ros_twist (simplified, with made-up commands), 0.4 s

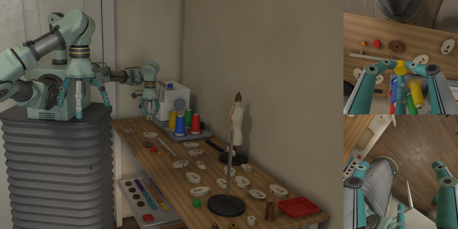R 276 -415 400, 0 0 -100, -71 -71 0, 142, tips 0 -82 147, 71 41 147, -71 41 147. L 346 308 156, -1 0 -100, -94 35 1, 22, tips 0 20 146, 17 -9 146, -16 -10 146. Base. Camera 668 -1395 696, -12 95 -29, 99 13 3

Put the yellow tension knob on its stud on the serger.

right_twist: {linear: {x: 0.004, y: -0.005, z: -0.003}, angular: {x: 0.00, y: 0.00, z: 0.00}}
right_gripper: {position: 0.142}
right_thumb: {thumb_x: 0.000, thumb_y: 0.000, thumb_z: 0.000}
right_index: {index_x: 0.000, index_y: 0.000, index_z: 0.000}
right_middle: {middle_x: 0.000, middle_y: 0.000, middle_z: 0.000}
left_twist: {linear: {x: 0.003, y: -0.004, z: 0.000}, angular: {x: 0.01, y: 0.00, z: 0.00}}
left_gripper: {position: 0.008}
left_thumb: {thumb_x: 0.000, thumb_y: 0.001, thumb_z: -0.002}
left_index: {index_x: 0.002, index_y: -0.003, index_z: 0.000}
left_middle: {middle_x: -0.002, middle_y: 0.003, middle_z: -0.002}
cmd_vel: {linear: {x: -0.024, y: 0.044}, angular: {z: 0.000}}
